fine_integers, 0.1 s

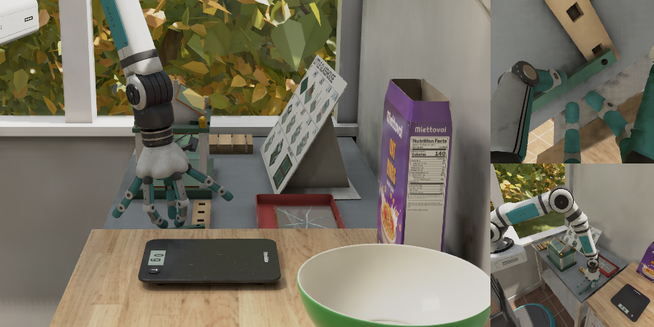R 554 -247 52, 14 1 -99, 10 -100 0, 32, tips 0 -24 146, 113 -37 129, 14 20 147, -14 19 146, -109 -35 133. Base. Camera 809 -1714 594, -7 96 -28, 100 8 1
55429,-24663,5241,-31253,-1528,-2203,3193,0,-2406,14613,11272,-3657,12910,1398,1987,14690,-1382,1904,14626,-10916,-3535,13256,0,0,0

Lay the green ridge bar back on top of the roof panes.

55473,-24766,4152,-31240,-1664,-2187,3214,0,-2414,14583,11339,-3709,12847,1386,1984,14693,-1364,1921,14601,-11269,-3663,12887,5,-1,0
